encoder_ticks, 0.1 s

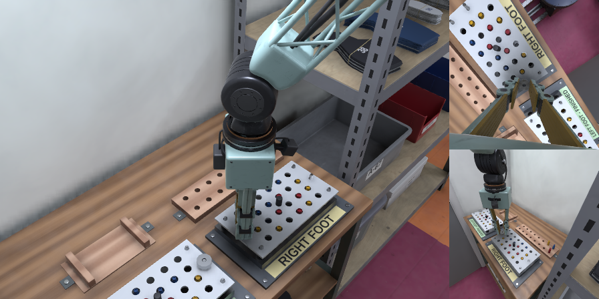R joints -44 51 95 -1 34 -13, 629 583 936, 0 0 -100, -85 53 -1, 27. Torso joints 238. Base. Camera 153 950 1688, 61 -41 -68, -54 -84 1
1543,2631,3124,2041,2437,1900,27,238,0,0,2048

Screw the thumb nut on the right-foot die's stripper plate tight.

1543,2632,3125,2042,2437,2082,22,238,0,0,2048
